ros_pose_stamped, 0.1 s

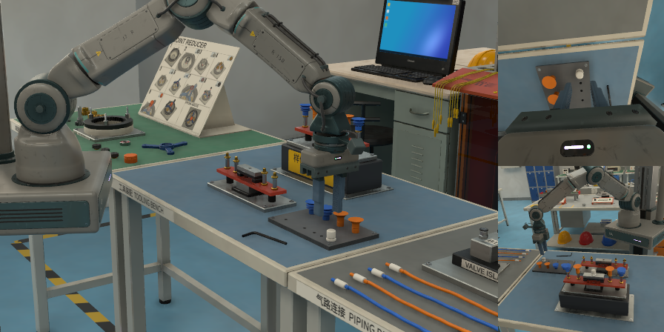R 629 -206 75, -2 -1 -100, -88 -48 2, 36. Base. Camera 358 -1750 591, 7 96 -27, 100 -8 0
pose: {position: {x: 0.6295, y: -0.2063, z: 0.0750}, orientation: {x: 0.861, y: -0.509, z: -0.006, w: 0.007}}
gripper: {position: 0.0356}
base: {forward: 0.0000, left: 0.0000, turn_left: 0.000}

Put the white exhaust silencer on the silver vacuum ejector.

pose: {position: {x: 0.6329, y: -0.2141, z: 0.0599}, orientation: {x: 0.861, y: -0.509, z: -0.001, w: 0.006}}
